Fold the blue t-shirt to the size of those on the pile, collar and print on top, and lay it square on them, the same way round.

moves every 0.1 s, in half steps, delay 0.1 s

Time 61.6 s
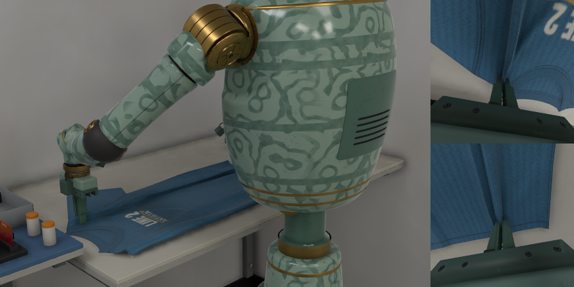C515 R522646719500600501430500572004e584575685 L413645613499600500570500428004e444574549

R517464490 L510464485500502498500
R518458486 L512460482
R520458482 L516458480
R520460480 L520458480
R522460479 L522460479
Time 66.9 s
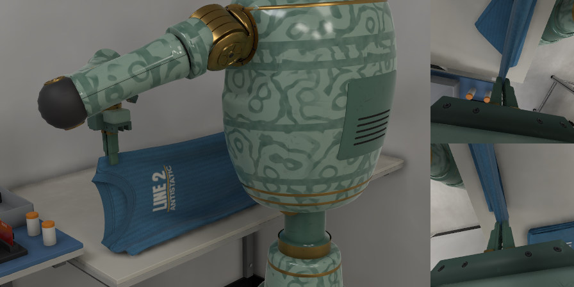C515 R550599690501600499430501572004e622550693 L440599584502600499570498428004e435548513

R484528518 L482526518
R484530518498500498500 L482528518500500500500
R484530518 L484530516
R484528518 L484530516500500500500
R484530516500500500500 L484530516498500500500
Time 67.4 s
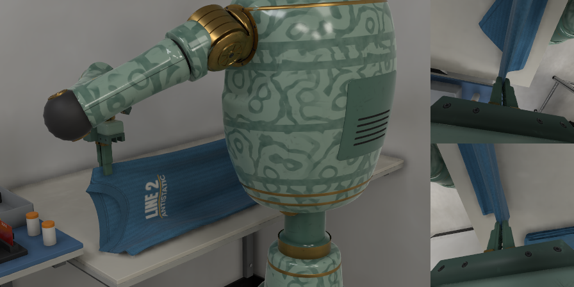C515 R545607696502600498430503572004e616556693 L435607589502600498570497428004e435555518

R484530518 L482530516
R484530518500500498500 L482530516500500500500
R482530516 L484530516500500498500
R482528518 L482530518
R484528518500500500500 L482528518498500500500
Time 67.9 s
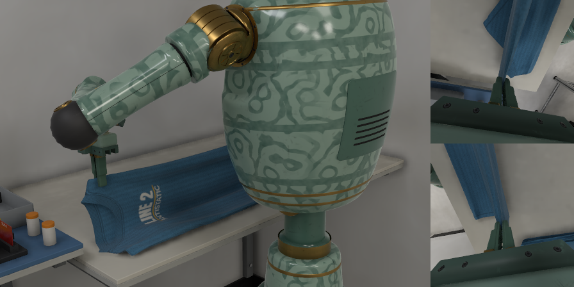C515 R540616700504600497431505572004e610562692 L430616594504600496569495428004e436561524

R484528518498500498500 L484528516498500500500
R484528518 L484528518498500498500
R484526518498500498500 L482526518498500498500
R482528518498500498500 L482526516498500498500
R482528518498500496500 L482528516498500498500
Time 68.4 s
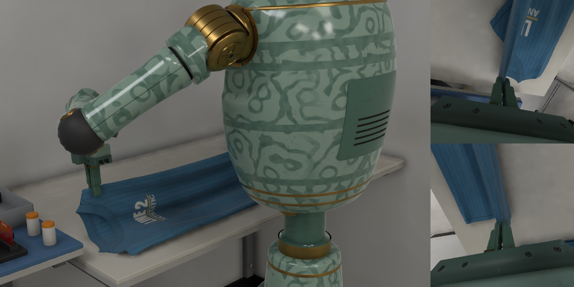C515 R536624705506600494431508572004e603567691 L425624599506600494569491428004e438565532

R484526518 L482528518498500498500
R484526518498500498500 L482526518498500498500
R482526518498500498500e465518490 L482526516498500498500
R482526518498500496500 L482526516498500498500
R484528518 L482526518498500498500
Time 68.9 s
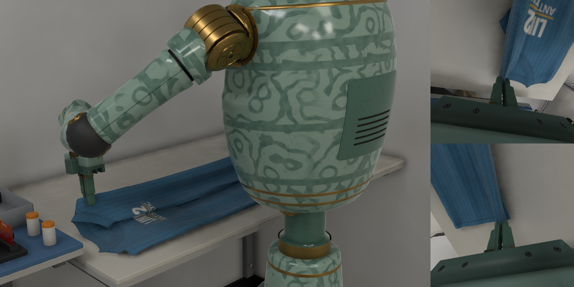C515 R531631711509599491431513571004e593571689 L420632604509599491569488429004e439569541

R482526518500500498500 L482526518496500498500
R482526518498500498500 L482526518496500498500
R482526518498500496500 L482526518498500498500
R482524518498500496500 L482526518498498498500
R484522516498500496500 L482522514496500498500
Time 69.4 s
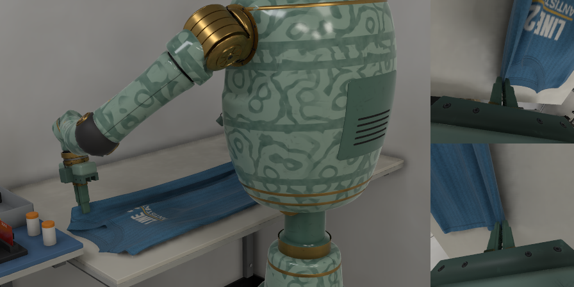C515 R526639716512599488431517571004e582572688 L415639609512599488569483429004e441571552

R486520516 L485520514496500496500
R487518514498500498500 L487516514
R489514511498500498500 L489514511498500498500
R491510509500500498500 L491512507
R495508509500500498500 L493508505
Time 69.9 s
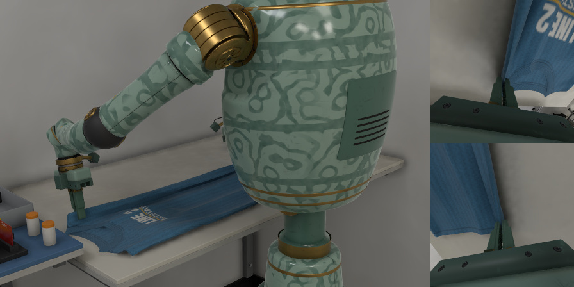C515 R522644719514598486432520570004e572571687 L412644613514598485568479430004e443570563

R496506504 L495504505500500500500
R498502502 L496502502
hold
hold
R500500500500500500522 L500500500498500500522
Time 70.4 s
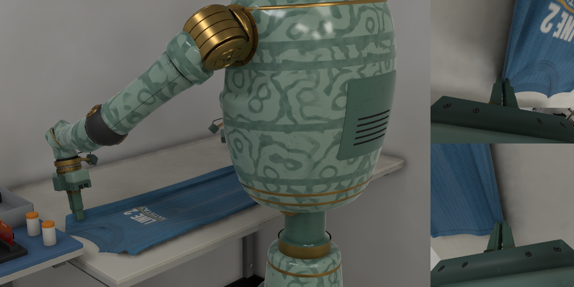C515 R522645720514598485432521570004e570570686 L411645614514598485568479430004e443569565

hold
L502498500
hold
hold
R500498500 L498498502
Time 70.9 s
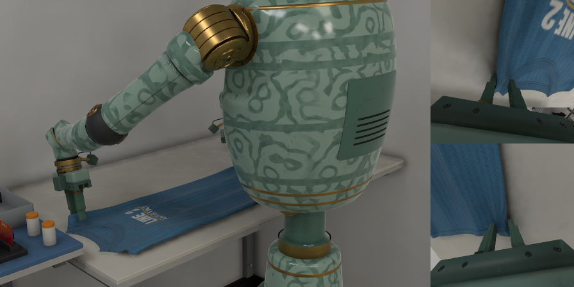C515 R522645720514598485432521570026e569570686 L411645613514598484568479430026e443569565

R496496504 L495496505
R493492509 L491492509
R489488511 L489488511
R489482509502500502500 L491480511502500502500
R493476507504500504500 L495468507507500505500
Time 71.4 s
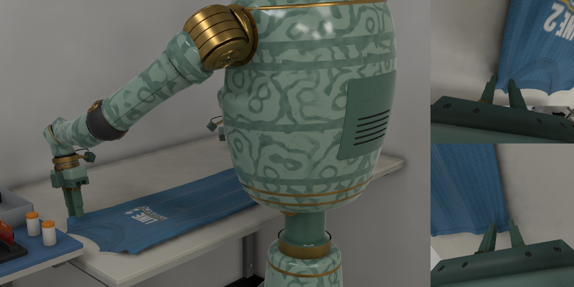C515 R519642722514598486432520570026e567568687 L409642616514598485568479430026e443567568

R498464504507502505500 L498458502509500507500
R498452502509502509500 L498448500511500509500
R498450498509506509500 L504448502509492509500
R496454496509514507540 L512454501505480507540
R490458487506524503540 L527460503503472506540
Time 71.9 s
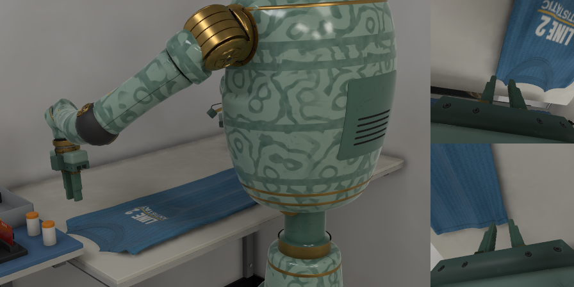C515 R518631723507600493435509575037e577569690 L410629617506600493574491434026e439567556

R483460478504528504533 L541462503502470504540
R474462469504530504500 L553464502502470504514
R469464461504532502500 L563466503502470504500
R465466456504532502500 L569472504502468502500
R462470452504532504500 L573476506502468502500e504506485
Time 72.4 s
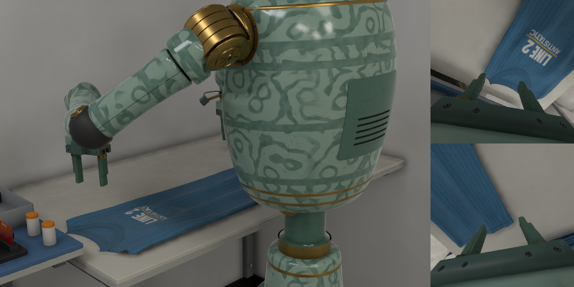C515 R511621714503600497459504591070e577568690 L424620618503600497591496458070e438567548

R462478450504532504500 L575480505502470504500
R464484452504532502500 L573484506502470504500
R464490454502530502500 L567492506500470502500
R465494458502530502500 L563496509500470500500
R467498460500530502500 L561498509500470500500
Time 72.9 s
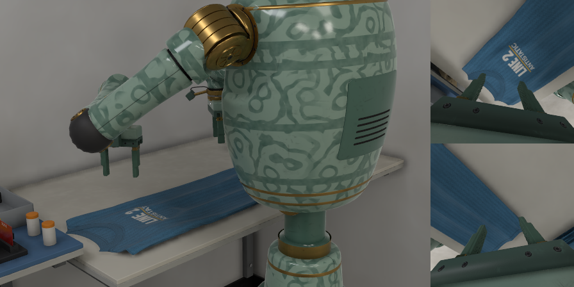C515 R501617701501600501488500599070e572569688 L443616619500600499599500485070e439568547

R467498460500530502500 L561500507500472500500
R469500457500528500500 L561502507500472498500
R467500458500528500500 L561500507500472498500
R467500458498528500500 L561500509500472500500
R467500458500530500500 L562500511500470500500e513512525
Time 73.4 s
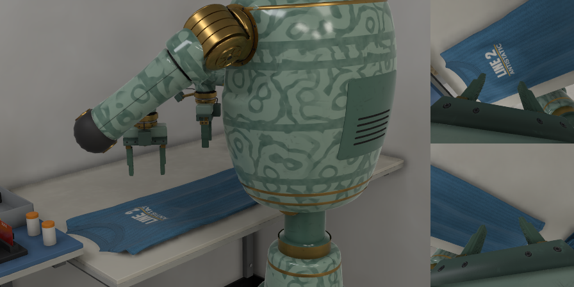C515 R492617690501600500516500599070e564569685 L460617621500600499599501512070e440569552

R467500458500530500500 L562500511500470498500
R465500458500528502500 L563500509500472498500
R465502456500528502500e467508474 L562502511502472500500
R465502456500528500500 L564502511502472500500
R465504456500528500500 L564502511500472500500
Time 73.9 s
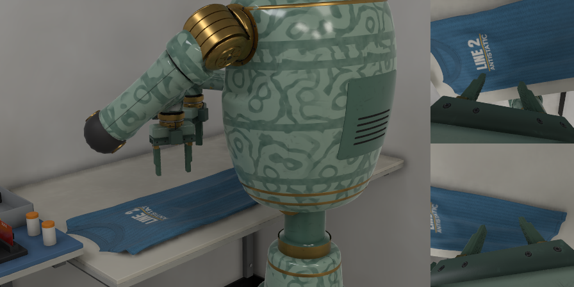C515 R482617678501600500542499591070e554570679 L477617624500600500592500539070e444572560

R463502456500528502500 L564502513500472500500
R465502458500528502500 L562504513500472498500
R467504460500526500500 L558504513500474498500e524512535
R470504463500524500500 L554504510500476500500e526512531
R472502467500520502500 L545502509500480500500
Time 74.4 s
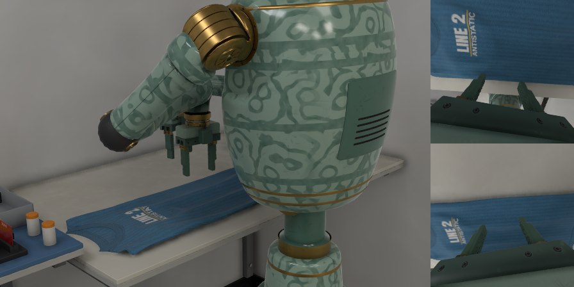C515 R472619667501600500564499577070e544569672 L493618627500600499579501561070e450574570

R479502474500516502500 L537502508500484500500
R484502480500512500500 L531502506500488500500
R488502485500508500500 L521502506502492500500
R493500491500504502500 L512500503502494500500
R498500496 L508500499
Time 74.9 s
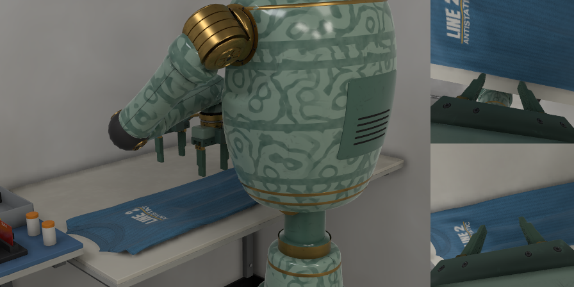C515 R468619662500600500572499570070e540568668 L500619629500600500572500569070e453575575

R500500498500502500500
hold
hold
R500504500 L500504500
R500510500 L500512500
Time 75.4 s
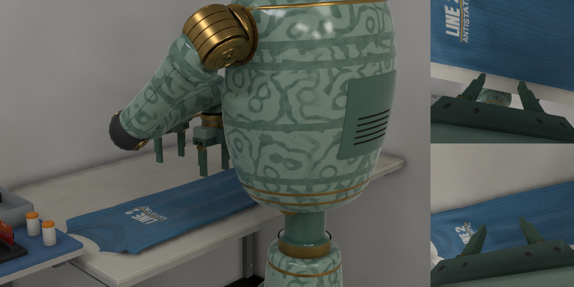C515 R468620662500600501572499569070e540568668 L500619629500600500572500570070e453575575

R502522498 L498524500
R502532498 L498532500
R500538498 L498538498
R498540500 L498542498e520526480
R500542498500498502500 L498544500
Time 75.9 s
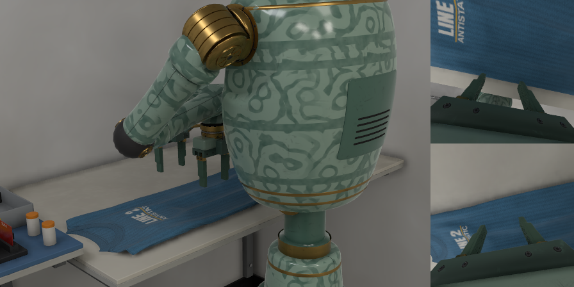C515 R468629662501600500572499569070e540570665 L500629629500600499572500570070e457580571

R500542498 L498542500
R500542500 L498542500
R500542500 L498542500
R500540498 L498540500
R500534498498500500500 L498536500
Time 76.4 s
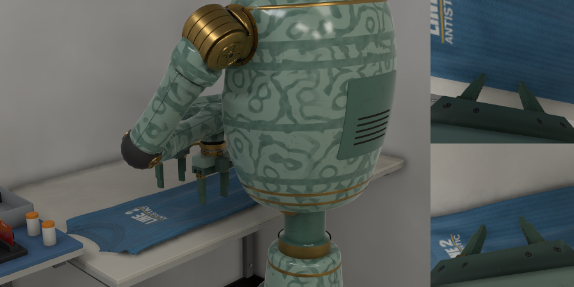C515 R468641662500600500572500570070e539572661 L499641629500600499572501570070e461585568

R500524498 L500526500502502498500
R500514500500500502500 L500514500
R502506500 L500506500500500500500
hold
hold
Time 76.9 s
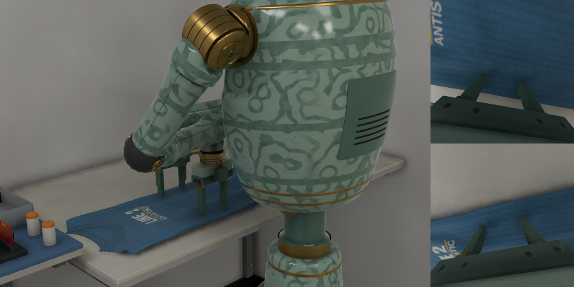C515 R468644662500600500572500570070e538573660 L499645629501600500572500569070e462586567

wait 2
R500502500 L500500498
R500506500 L500504500
R500506498 L500506500
R500506500 L500504500
R500506500 L500504498
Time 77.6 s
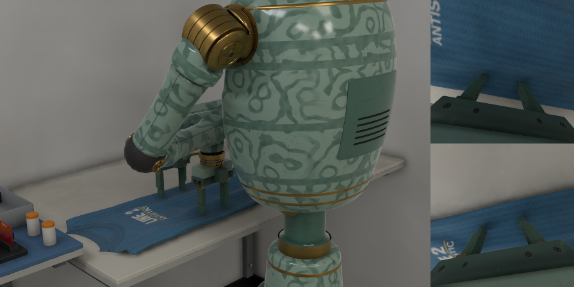C515 R468646662500600500572500570070e538572659 L499646629501600500572500569070e462586567

R500506500 L502506500
R502506500 L502506500
R502506500 L502504500
R500506500 L500504500
R500504498 L500506500
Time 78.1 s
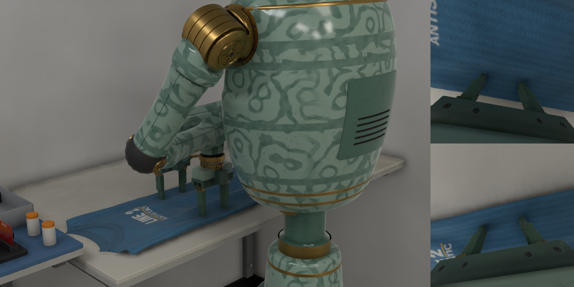C515 R468648662500600500572500570070e537572658 L499647629501600500572500569070e463586566

R500504500 L500506498
R502506500 L500504498
L500504500
hold
R500506500 L500504498
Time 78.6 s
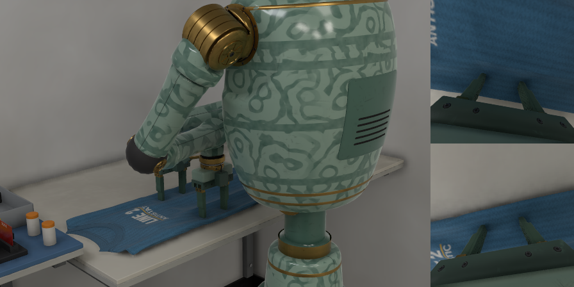C515 R468648662499600500572500570070e537572658 L499648629501600500572500569070e463586566

hold
hold
hold
L500506500
R502504500
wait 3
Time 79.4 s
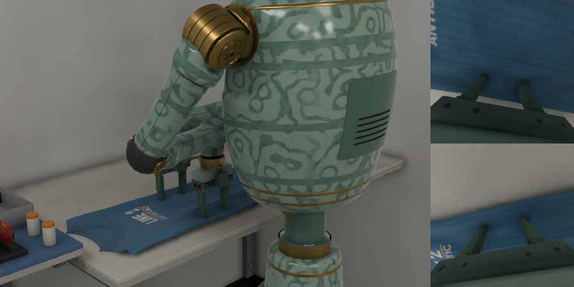C515 R468648662499600500572500570070e537572658 L499648629501600500572500569070e463586566

L500504498
R500506500
hold
R502506500500500500494 L500504498500500500494
hold
L500506500
hold
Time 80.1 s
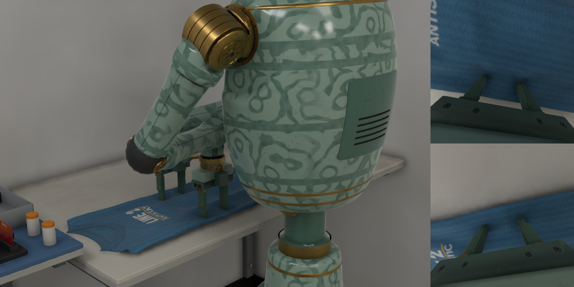C515 R467648662499600500571500570064e537572658 L499648629500600500572500569064e463586566

R502504500500500500494 L500504498500500500494
R502506500
R502506500500500498494 L500506498500500500494
hold
R502506500500500500497
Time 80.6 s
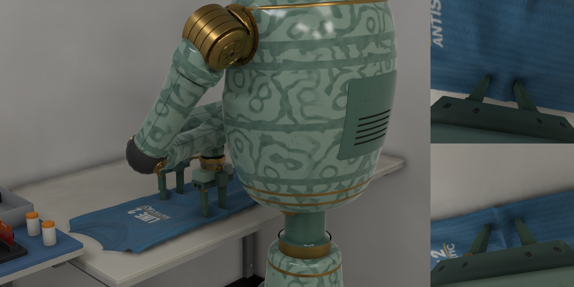C515 R467648662500600500571500570053e537572658 L499648629500600500572500569052e463586566

hold
R502506500500500500496 L500504500500500500494
hold
L500506498498500500497
hold
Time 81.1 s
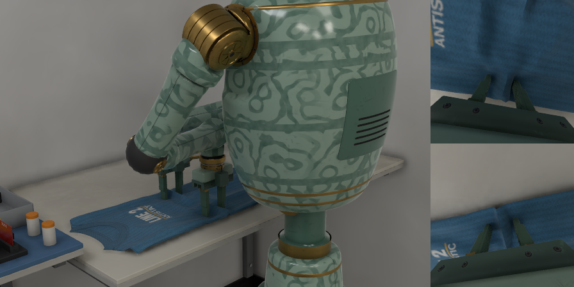C515 R467648662499600500571500570046e537572658 L499648629500600500572500569044e463586566

R502506500498502500494 L500504498500500500496
hold
R502506500500500498493 L500506498500500500494
hold
R502506500500500500494 L500506500500498500493
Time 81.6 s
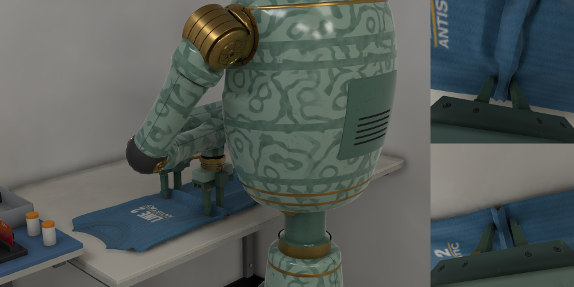C515 R467648662500600500572500570034e537572658 L499648629500600500572500569035e463586566

hold
R502506502500500500494 L500504498498500500494
hold
R502506500500500500493 L498506500500500500493
hold
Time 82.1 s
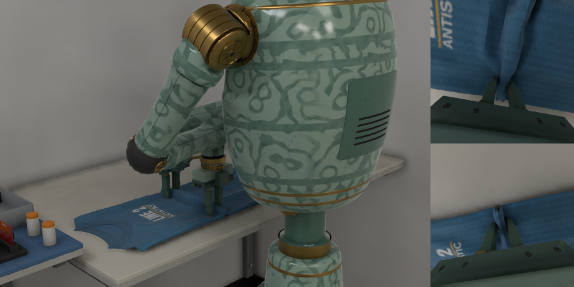C515 R467648662499600500571501570016e537572658 L499648629500600500572500569017e463586566

R502506500500500500492 L498506498500500500491
R502506502500500498492 L498506498500500500491
R502506500500500498495 L498506498500500500494
R502506500500502500495 L498504498500500500494
L498504498500500500494
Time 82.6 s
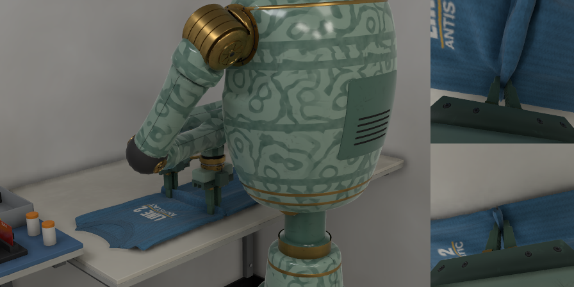C515 R467648662500600500572500570008e537572658 L499648629500600500572499569011e463586566

L498506498
hold
hold
R504504502500500498500 L498504498498498500500
R504500502 L498500498498498502500
R502492502 L498494498
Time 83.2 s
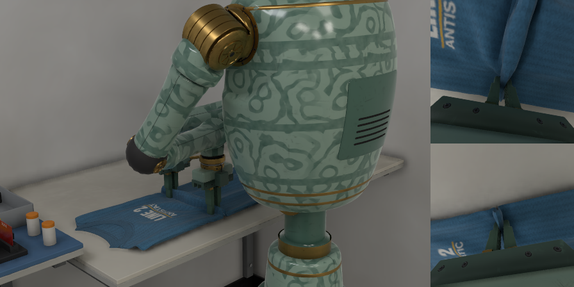C515 R468648662500600500572500570008e537572658 L499648629500600500572500570011e463586566

R502484502 L500486498
R502476500 L500476498
R502470500 L500468500
R500466500 L500466500
R500462500 L500464500
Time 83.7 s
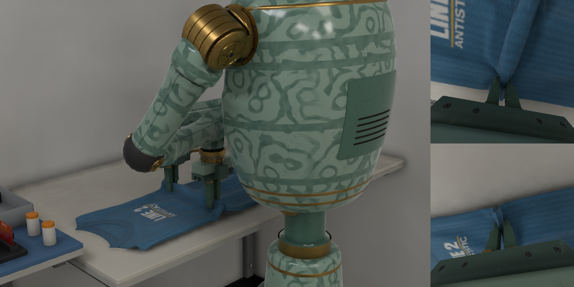C515 R468640662500600500572500570008e539573661 L499640629500600500572500570011e461585567

R500462500 L502462500
R500462500 L502462500
R500462500 L500462500
R500462498 L500462500
R502462498 L500462500
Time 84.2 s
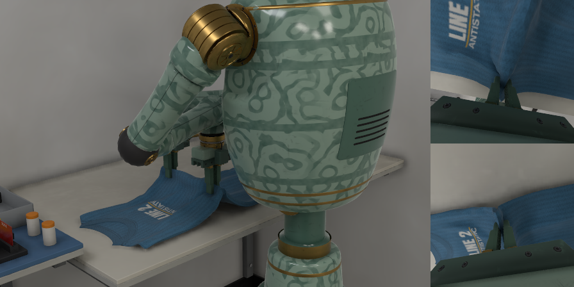C515 R468631662500600500572500570008e540572664 L499631629500600500572500570011e458582569

R502460500 L502462500
R500460500 L502462500
R500462500 L500462500
R500462500 L500462500
R500462500 L500462500
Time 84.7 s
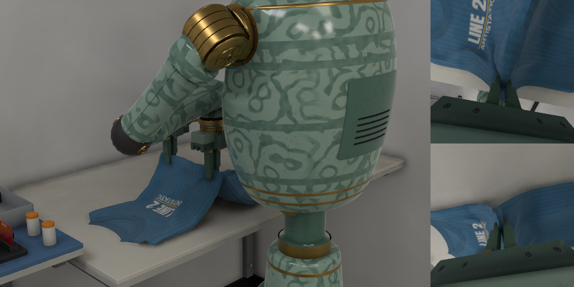C515 R468620662500600500572500570008e540570666 L499620629499600500572500570011e454576574

R500462498 L502460500
R500462500 L502460500
R500462500 L500462500e488476518
R500462500 L500462500e488476516
R500460498 L502462500e486472518
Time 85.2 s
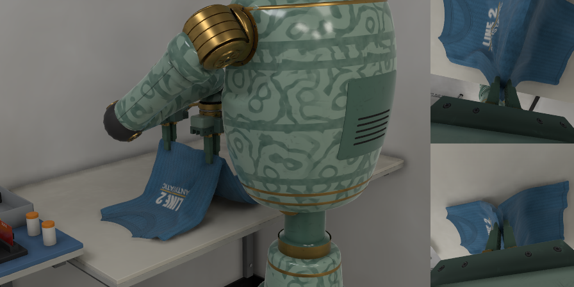C515 R468610662500600500572500570008e539566669 L499610629500600500572500570011e449569578

R502462500 L502462500e486470518
R502464500 L502464500e488470516
R500466500 L500468500e489472513
R500474498 L500474500e491478511
R500480500 L500478500e493482509
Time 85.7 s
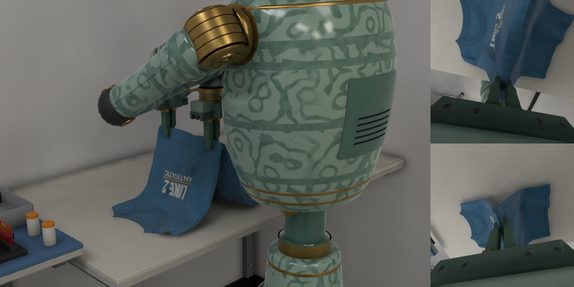C515 R468601662500600500572500570008e538562671 L499601629500600500572501570011e446561582

R500486500 L502484500
R502490500 L502490500
hold
hold
hold
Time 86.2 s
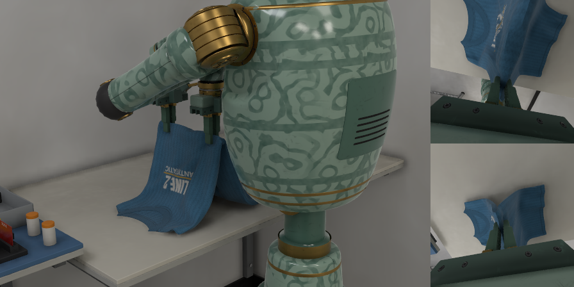C515 R468599662500600500572500570008e537561672 L499598629500600500572501570011e445559583

R500498498
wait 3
R500498500
R500492500e502478514 L500492498e487464506
R500478500e503452524 L500478498e475418513
R502464500e503434522 L500464500e477390513
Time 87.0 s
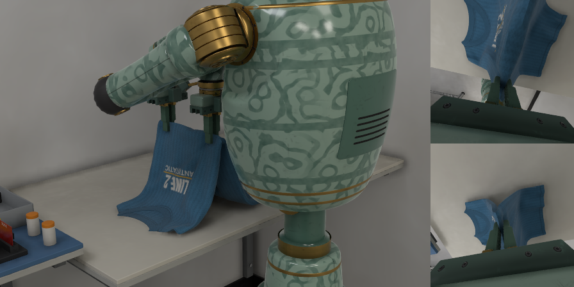C515 R467596662500600500572500570008e537556674 L499596629499600500572501569011e443551585

R502454500e504426518 L502454500e483382512
R502446498e502424514 L502446500e489386509
R502452498e503436508 L502452500e496406504
R500458500e502444502 L500458500e500424502
R500462500e502446502 L500460500e500430500
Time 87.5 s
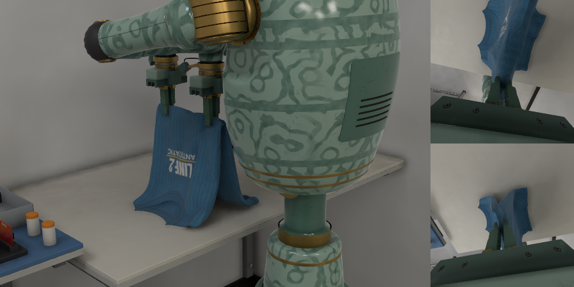C515 R468584662500600500572500570008e538537677 L499584629499600500572501569011e441523587

R500460500e502446502 L500458500e502430502
R502460498e502448500 L500460498e502430502
R502458498e502446500 L500458498e502430502
R500456500e500444502 L502456500e504426504
R500458500e500448502 L502460500e504430504
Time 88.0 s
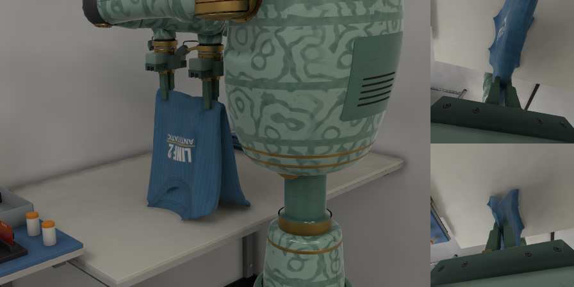C515 R468573662500600500572500570008e538522677 L499573629499600500572501570011e441503588

R502462500e500452500 L500462500e504432504
R502468498e502452500 L500466500e506434503
R500478498e500458498 L502476498e507442505
Re500476500 Le507460505
L500498500
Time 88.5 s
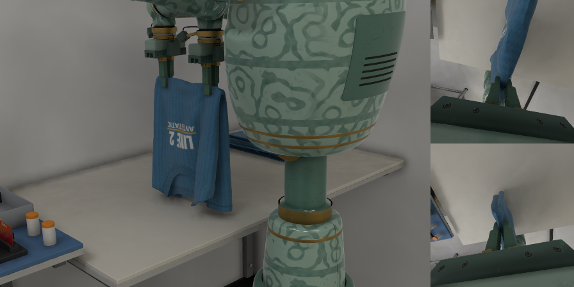C515 R468566662500600500572500570008e538511677 L499566629499600500572501569011e443488589

hold
hold
hold
hold
hold
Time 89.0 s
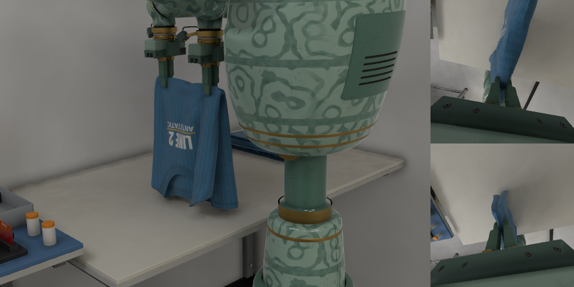C515 R467566662500600500572500570008e538511677 L499566629499600500572501569011e443488589

hold
hold
hold
hold
hold
